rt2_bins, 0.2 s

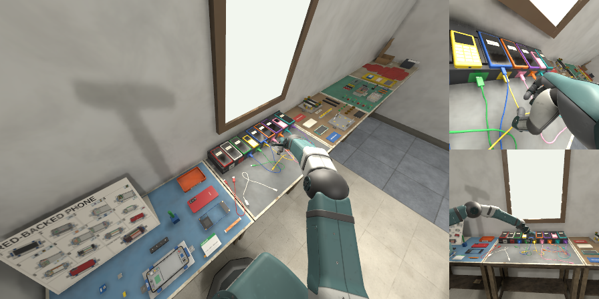R 635 504 86, -4 6 -100, 82 57 0, 12, tips 18 28 106, 17 66 108, 6 43 75. Base. Head 52 50. Camera -13 234 825, 40 51 -77, 79 -62 0

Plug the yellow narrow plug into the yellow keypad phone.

0 128 122 128 112 118 153 224 128 128 128 128 128 128 128 128 128 128 128 128 128 128
